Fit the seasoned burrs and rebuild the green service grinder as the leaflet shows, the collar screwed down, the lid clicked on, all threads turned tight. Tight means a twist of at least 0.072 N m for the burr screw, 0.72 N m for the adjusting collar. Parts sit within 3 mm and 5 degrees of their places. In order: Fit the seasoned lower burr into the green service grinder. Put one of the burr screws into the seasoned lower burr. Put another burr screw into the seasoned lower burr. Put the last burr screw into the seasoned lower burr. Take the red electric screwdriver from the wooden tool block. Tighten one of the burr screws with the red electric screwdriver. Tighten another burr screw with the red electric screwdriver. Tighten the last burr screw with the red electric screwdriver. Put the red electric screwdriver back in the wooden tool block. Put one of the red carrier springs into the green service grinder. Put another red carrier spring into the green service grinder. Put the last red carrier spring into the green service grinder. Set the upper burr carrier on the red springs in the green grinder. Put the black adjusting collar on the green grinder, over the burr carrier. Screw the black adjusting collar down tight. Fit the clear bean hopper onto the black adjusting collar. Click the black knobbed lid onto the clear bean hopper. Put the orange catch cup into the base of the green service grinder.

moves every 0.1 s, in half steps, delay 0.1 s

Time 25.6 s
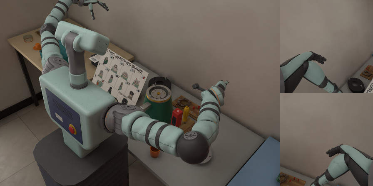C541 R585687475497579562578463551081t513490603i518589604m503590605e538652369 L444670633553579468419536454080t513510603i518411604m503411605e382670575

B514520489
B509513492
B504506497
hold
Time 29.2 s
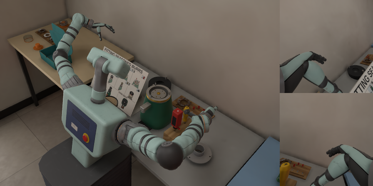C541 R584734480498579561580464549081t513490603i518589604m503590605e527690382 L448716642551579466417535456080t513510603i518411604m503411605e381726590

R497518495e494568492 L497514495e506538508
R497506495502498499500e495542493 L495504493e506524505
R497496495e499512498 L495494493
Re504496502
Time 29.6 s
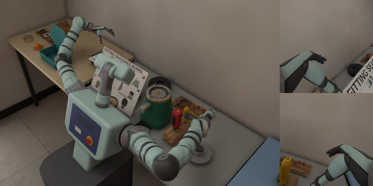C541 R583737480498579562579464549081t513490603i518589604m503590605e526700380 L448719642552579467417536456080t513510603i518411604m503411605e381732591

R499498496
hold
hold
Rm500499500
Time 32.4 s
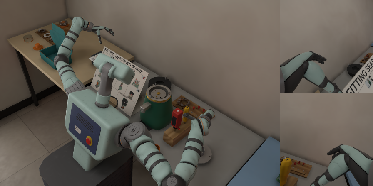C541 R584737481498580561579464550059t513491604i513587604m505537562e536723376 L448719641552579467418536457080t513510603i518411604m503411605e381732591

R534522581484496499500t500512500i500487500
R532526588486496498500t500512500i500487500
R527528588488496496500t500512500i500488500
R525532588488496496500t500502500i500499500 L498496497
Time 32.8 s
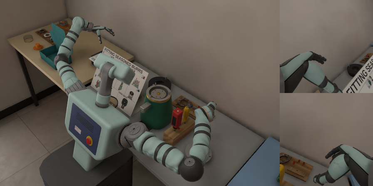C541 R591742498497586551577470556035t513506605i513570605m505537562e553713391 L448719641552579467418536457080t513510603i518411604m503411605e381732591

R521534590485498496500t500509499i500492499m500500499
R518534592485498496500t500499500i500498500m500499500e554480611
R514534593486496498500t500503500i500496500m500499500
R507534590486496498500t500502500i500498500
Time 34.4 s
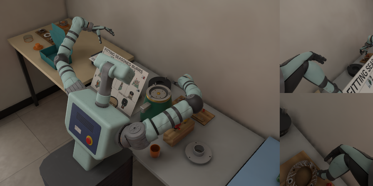C541 R582779568500600502567498575018t513518604i513560605m505537562e566713477 L448719642552579467418536457080t513510603i518411604m503411605e380732590

hold
hold
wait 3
R499494496
hold
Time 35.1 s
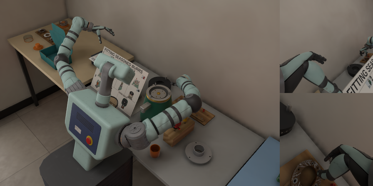C541 R581781569500600500566500575018t513518604i513560605m505537562e565714479 L448719642552579467418536457080t513510603i518411604m503411605e380732590

hold
R499496496
hold
R499498498
R500516503
R499536508
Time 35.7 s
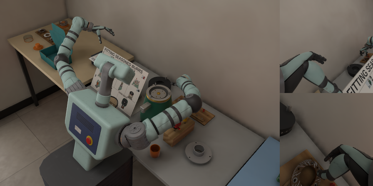C541 R581781569500600500566500575018t513518604i513560605m505537562e565715479 L448719642552579467418536457080t513510603i518411604m503411605e380732590

R499540508
R499532506
R500526503
R499520498
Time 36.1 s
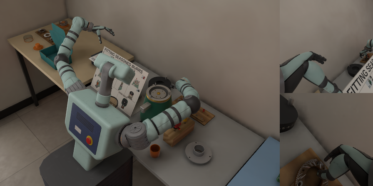C541 R581790571500600500566500575018t513518604i513560605m505537562e565720482 L448719642552579467418536457080t513510603i518411604m503411605e380732590

R499512496
hold
hold
hold
R500500497
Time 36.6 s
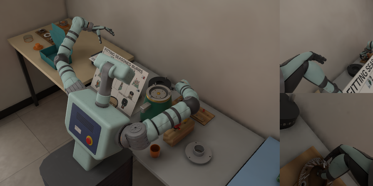C541 R581792571500600500566500575018t513517604i513560605m505537562e565721483 L448719642552579467418536457080t513510603i518411604m503411605e380732590

hold
Ri500501500
Ri500501501
hold
Rt500503500i500499500
R498496497t500505500i500495500
R498492497
Rt500504500i500495500
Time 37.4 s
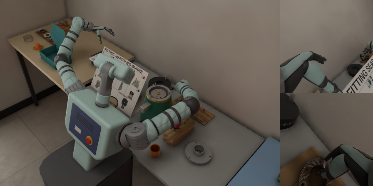C541 R581792571500600500566500575014t513521604i513558605m505537562e565722483 L448719642552579467418536457080t513510603i518411604m503411605e380732591

R500492497t500504500i500495500
Rt500504500i500495500
Rt500504500i500494500
Rt500504500
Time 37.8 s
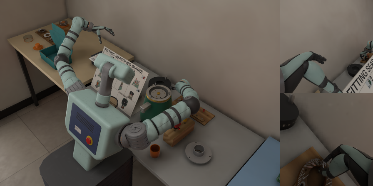C541 R581791571500600500566500575007t513525604i513552606m505537562e565721483 L448719642552579467418536457080t513510603i518411604m503411605e380732590

Rt500504499i501494498
Rt502514495i503485494m500500498
Rt503523490i505477489m500500497
Rt503525489i505476488
Rt503526489i505476488m500500497
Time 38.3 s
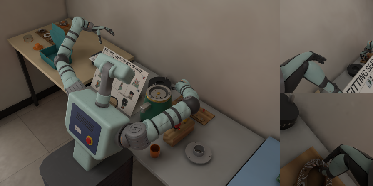C541 R581792571500600500566500575004t513526604i513549605m505537560e565721483 L448719642552579467418536457080t513510603i518411604m503411605e380732590

hold
Rm500500497
hold
R499494496
R499482496m500500498
R498468497e495484503
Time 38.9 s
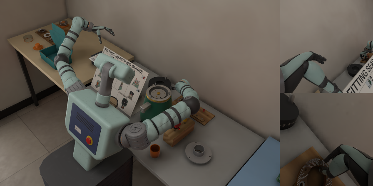C541 R581791571500600500566500575004t513527604i513549605m505537556e565721482 L448719642552579467418536457080t513510603i518411604m503411605e380732590

R498458497500502500500
R496448498500506500500m500500498
R489430495500510503500
R484414491500512503500
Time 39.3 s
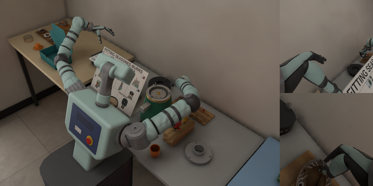C541 R580782571500600500568500573004t513526604i513549605m506537554e564713481 L448719642552579467418536457080t513510603i518411604m503411605e380732590

R475404486498514501500
R466400480497514502500e481440494
R459402473497514502500e476436487
R454406466498514504500
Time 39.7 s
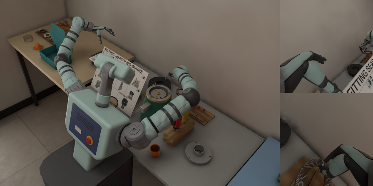C541 R575764569499600499574501567004t513526604i513549605m506537553e561704479 L448719642552579467418536457080t513510603i518411604m503411605e380732590

R447414459498514504500
R442420452497516502500
R435430445497516502500
R430438442497516502500
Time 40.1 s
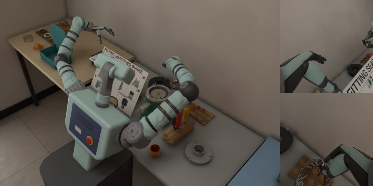C541 R562744559497600499582503557004t513526604i513549605m506537553e555687471 L448719642552579467417536457080t513510603i518411604m503411605e380732591

R428450438497514502500
R427460434498514504500
R431474436498514504500e480468475
R438488443497514502500e492486486
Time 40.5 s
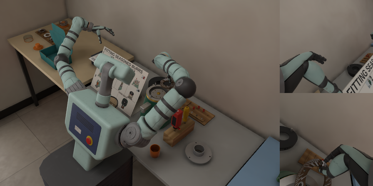C541 R548735548496600498587505549004t513526604i513549605m506537553e551678464 L448719642552579467417536457080t513510603i518411604m503411605e380732591

R455500456497512502500e500500497
R471510469497510502500
R484508484
hold
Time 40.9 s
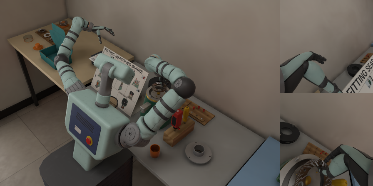C541 R538736538494600497591506540004t513526604i513549605m506537553e549676462 L448719642552579467417536457080t513510603i518411604m503411605e381732591

hold
hold
R502512496501500504500
R503526498502498506500
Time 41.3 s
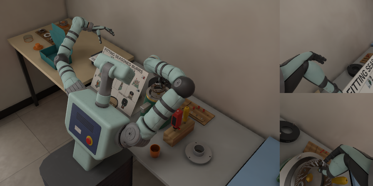C541 R537736538494600497591507540004t513526604i513549605m506537553e549676462 L448719642552579467418536457080t513510603i518411604m503411605e381732591

R504528499
R503524498502498503500
R500518497
R500512497
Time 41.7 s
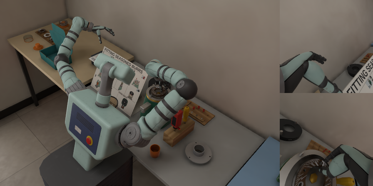C541 R538743538491600498590509542004t513526604i513549605m506537553e552679462 L448719642552579467418536457080t513510603i518411604m503411605e381732591

R499508498
R499506498
hold
R499500496
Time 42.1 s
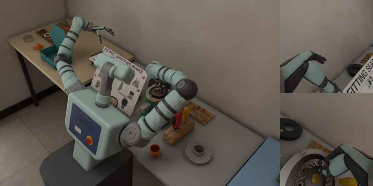C541 R538745538491600498590509542004t513526604i513549605m506537553e553680463 L448719641552579467418536457080t513510603i518411604m503411605e380732591

R499500496500500500500
Rt504526488i505477489
R500496497
hold
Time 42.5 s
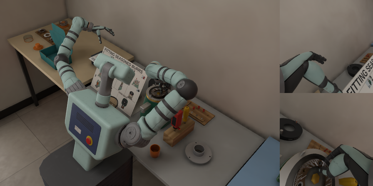C541 R538745538491600498590509542004t513526604i513549605m506537553e553680463 L448719642552579467418536457080t513510603i518411604m503411605e381732591

hold
hold
hold
Rt502517494i503484494
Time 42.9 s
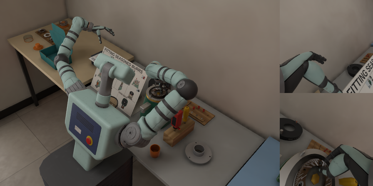C541 R538745538491600498590509542004t513527604i513549605m506537553e553680463 L448719642552579467418536457080t513510603i518411604m503411605e381732591

R500498497t501504499i501496499
Rt500499500i500501500
Rt500499500
Rt500499500i499502500
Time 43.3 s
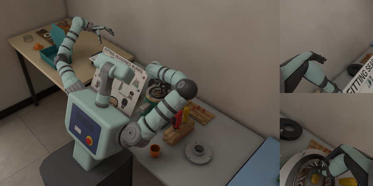C541 R538745538491600498590509542007t513524604i513550605m506537553e553680463 L448719641552579467418536457080t513510603i518411604m503411605e381732591

Rt500499500i499503500
Rt500497500i499505500
Rt501497499
Rt501498499i500506500
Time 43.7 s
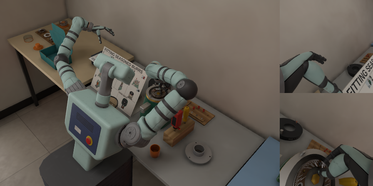C541 R538745538491600498590509542010t513521604i513551604m506537553e553680463 L448719641552579467418536457080t513510603i518411604m503411605e381732591

Rt500500499i499507501
Rt500501500i499508501
hold
Ri499509501
hold
R503498498i499510502
Ri499511502
R503486498
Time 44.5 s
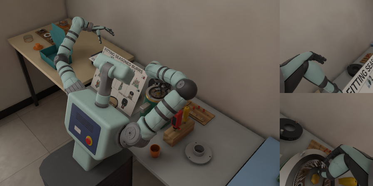C541 R537745538491600498590509542010t513522604i513552604m506537553e553680463 L447719641552579467418536457080t513510603i518411604m503411605e381732591

R504468499i499511502
R504458499i499509502
R502458496m500500501
R499472496i500496500m500499504
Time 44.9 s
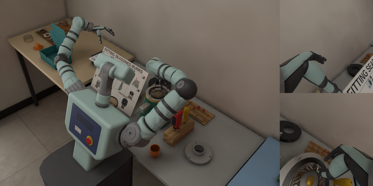C541 R538737538491600498590509542016t513522604i512563606m506537553e551677461 L448719642552579467417536457080t513510603i518411604m503411605e381732591

R498486497t499501501i500493499m500500505
Rm500500505
R500498497m500500505
hold
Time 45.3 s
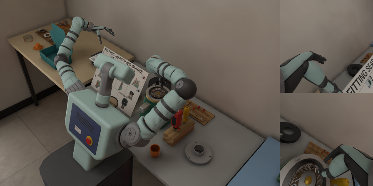C541 R538736538491600498590509542012t513522605i512557605m506537559e551677461 L448719642552579467418536457080t513510603i518411604m503411605e381732591

hold
Ri501500500
Rt500495501i500506501m499500506
Rt500484502i501517502m499504521
Rt500474500i503525500m498524538
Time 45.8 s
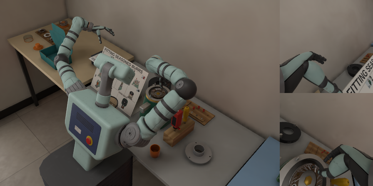C541 R538736538491600498590509542016t512520605i513560606m505536565e551677461 L448719642552579467418536457080t513510603i518411604m503411605e381732591

Rt500473497i505523498m498549536
Ri505516497m500546521
Ri505508498m503528504
Rm502512499
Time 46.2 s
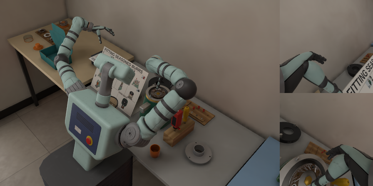C541 R538736538491600498590509542080t512492604i518587605m503582606e551677461 L448719642552579467418536457080t513510603i518411604m503411605e381732591

hold
R500496497t500506501i500495501m501497500
R510482503502488499500t500512501i500490501m500490500
R521468510502472499500t500515501i500486501m500488500
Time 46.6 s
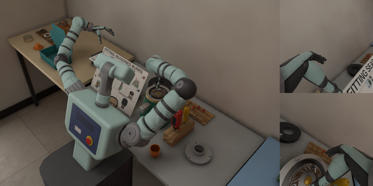C541 R538735539491600498590509543079t512494604i520585605m505586605e551677461 L448719642552579467418536457080t513510603i518411604m503411605e381732591

R534472513502466499500t500513500i500489500m500488500
R543486516503464498500t500512500i500489500m500488500
R548498520504464499500t500514500i500490500m500488500
R550508519503462500500t500514500i500489500m500488500
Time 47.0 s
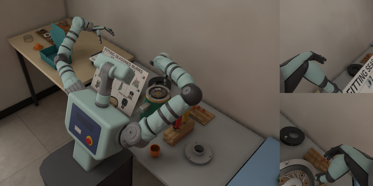C541 R546731543493600498576507565047t512510604i520570606m505570605e557682457 L448719641552579467418536457080t513510603i518411604m503411605e381732591

R550516516502462499500t500511500i500488500m500488500
R551520513503464498500t500501500i500498500m500499500
R550526512503464498500t501509498i499494499m500495499
R550532509503462498500t500502500i500495500m500496500
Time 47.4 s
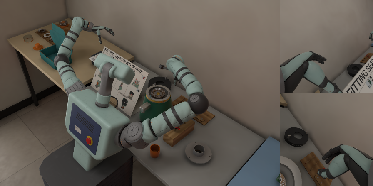C541 R558735547494600497555506584027t512521605i520560606m505560605e565693455 L448719642552579467418536457080t513510603i518411604m503411605e381732591

R549536507503462498500t501504499i500496499m500497499
R547540504503462498500t501513496i499492498m500493498
R544546501502462499500t500499500i500499500m500499500
R542548497502464499500t500505499i500496500m500497500
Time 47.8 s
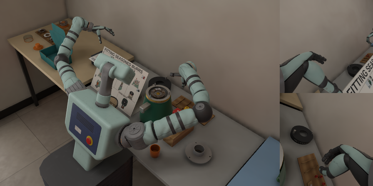C541 R569745549496600497528504596010t513531602i519552604m505554604e571704453 L448719642552579467418536457080t513510603i518411604m503411605e380732591

R541552496503464498500t499493502i501502501m500501501
R539556492503462498500
R535558490502462499500m500501501
R534560489502464499500t500498501
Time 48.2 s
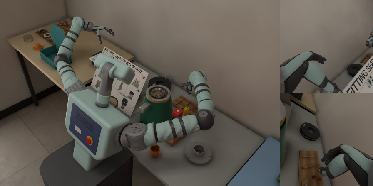C541 R578757548498600498500502600016t513525604i520553605m505554605e575715452 L448719642552579467418536457080t513510603i518411604m503411605e380732591

R531564488503464498500i500501500
R526566484503462498500
R522566482503462498500e502548510
R519564482502464499500
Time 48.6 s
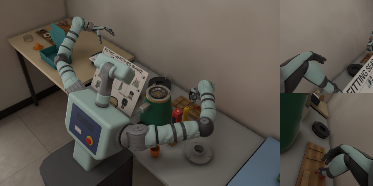C541 R584772546499600499472500596018t512524605i520554605m505554605e576727453 L448719642552579467418536457080t513510603i518411604m503411605e380732591

R513556484502468499500
R506544491502474499500
R503524493500486497500
R499506496
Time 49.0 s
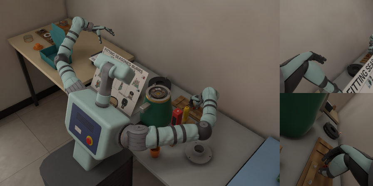C541 R587784544500600500452500588018t512524605i520554605m505554605e576736455 L448719642552579467418536457080t513510603i518411604m503411605e380732590

hold
hold
R493510493
R489522491
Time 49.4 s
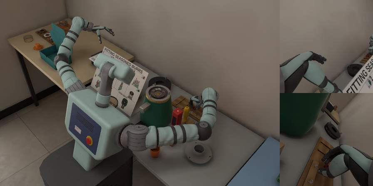C541 R586785543500600500452500588018t512524605i520554605m505554605e576737454 L448719642552579467418536457080t513510603i518411604m503411605e380732590

R491526491
R495522496500500503500
R498512497
R499502498500500500500
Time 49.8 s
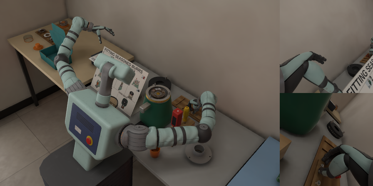C541 R585790542499600500452500588018t512524605i520554605m505554605e576740454 L448719642552579467418536457080t513510603i518411604m503411605e380732590

hold
R499496496
hold
R500498497
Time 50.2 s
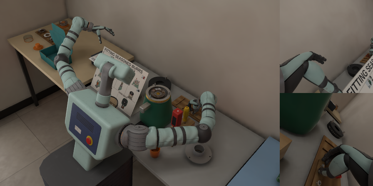C541 R585790542500600500452500588018t513524605i520554605m505554605e576740454 L448719642552579467418536457080t513510603i518411604m503411605e380732590

R499500498
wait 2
Rt500504500i500497500m500497500
R500498497t500506500i500495500m500495500
Rt500506500i500495500m500495500
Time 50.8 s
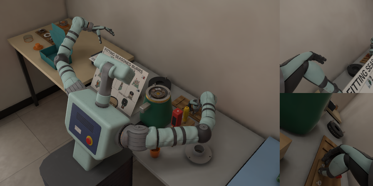C541 R585790542500600500452500588014t512526605i520552605m505552605e576740454 L448719641552579467418536457080t513510603i518411604m503411605e380732591

Rt500507500i500495500m500495500
R499498498t500507500i500495500m500495500
Rt500507499i500495500m500494500
Ri500494500m500494500
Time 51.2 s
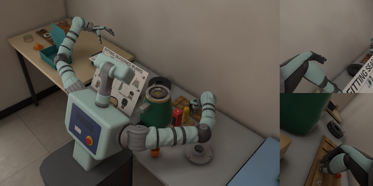C541 R585790542500600500452500588003t512531605i520547606m505547606e576740454 L448719641552579467418536457080t513510603i518411604m503411605e380732590

Rt501506498i499498499m500499499
Rt501507497i499498498m500500498
Rt501506498
Rm500499499
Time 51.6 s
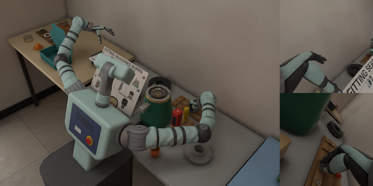C541 R585790542500600500452500588001t512533605i520546606m505546605e576740454 L448719642552579467418536457080t513510603i518411604m503411605e380732591

hold
hold
R500490497
R500484497
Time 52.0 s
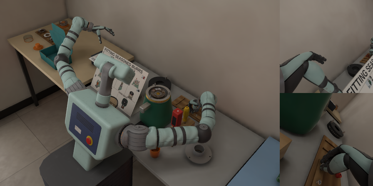C541 R585790542500600500452500588001t512533604i521547605m505546605e576739454 L448719642552579467418536457080t513510603i518411604m503411605e380732590

R498480497
R496478498
R490468500
R481456501
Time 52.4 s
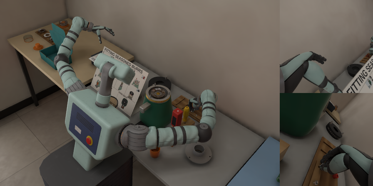C541 R585786542500600500452500588001t512533604i521547605m505546605e576738453 L448719642552579467418536457080t513510603i518411604m503411605e380732590

R467438501e501464502
R453420503
R445412505
R440412505
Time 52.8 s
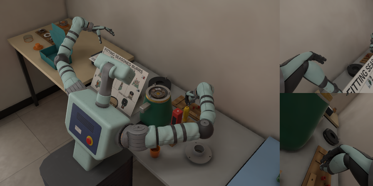C541 R576772544500600500452500588001t512533604i521547605m505546605e577730452 L448719642552579467417536457080t513510603i518411604m503411605e380732591

R437414505
R437414500
R434418497
R429420496e488452511
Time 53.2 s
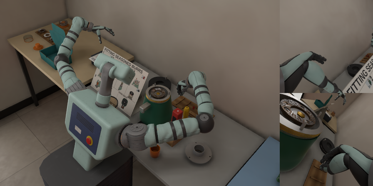C541 R563753545500600500452500588001t512533604i521547605m505546605e576721453 L448719642552579467418536457080t513510603i518411604m503411605e380732591

R425424494
R423432491
R425448484
R432464479
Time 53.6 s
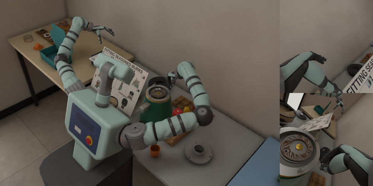C541 R544737543500600500452500588001t512533604i521547605m505546605e572708454 L448719642552579467418536457080t513510603i518411604m503411605e380732591

R447488481
R464506484
R482508488
hold
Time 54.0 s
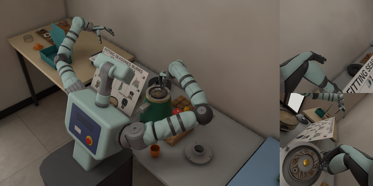C541 R536737540500600500452500588001t512533604i521547605m505546605e572707453 L448719641552579467418536457080t513510603i518411604m503411605e380732591

hold
hold
R500508497
R499518496
R499516496
